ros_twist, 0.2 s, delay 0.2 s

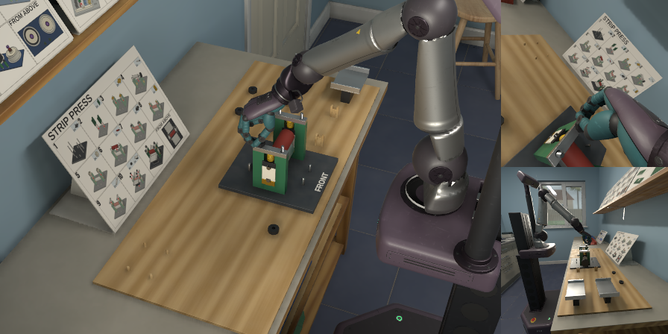R 491 -16 175, 0 1 -100, 94 33 0, 0, tips 28 52 117, 23 57 124, 7 61 125, -10 43 56, -22 42 51. Base. Camera 15 1202 1237, 28 -70 -66, -93 -38 0

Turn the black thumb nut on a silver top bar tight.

twist: {linear: {x: -0.002, y: -0.001, z: 0.001}, angular: {x: 0.00, y: 0.00, z: 0.00}}
gripper: {position: 0.025}
thumb: {thumb_x: -0.013, thumb_y: -0.170, thumb_z: 0.046}
index: {index_x: 0.011, index_y: 0.111, index_z: 0.021}
middle: {middle_x: 0.009, middle_y: 0.116, middle_z: 0.027}
ring: {ring_x: 0.000, ring_y: -0.016, ring_z: 0.031}
little: {little_x: 0.003, little_y: -0.015, little_z: 0.030}
cmd_vel: {linear: {x: -0.002, y: -0.001}, angular: {z: 0.00}}
